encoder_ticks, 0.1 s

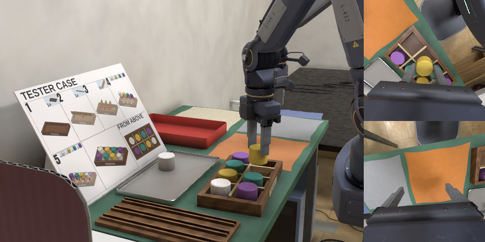R joints -10 24 1 111 -26 52 28, 412 -170 129, 0 0 -100, 0 100 0, 110. L joints -32 24 -16 124 -20 41 86, 348 128 100, 0 0 -100, -80 60 0, 45. Torso joints 495. Base. Camera -7 1102 472, 48 -83 -28, -87 -50 -2
1934,2317,2058,3313,1755,2640,2367,110,1688,2321,1870,3457,1824,2512,3030,45,495,0,0,2048

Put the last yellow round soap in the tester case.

1934,2317,2058,3313,1755,2640,2368,110,1694,2352,1866,3470,1820,2468,3036,39,495,0,0,2048
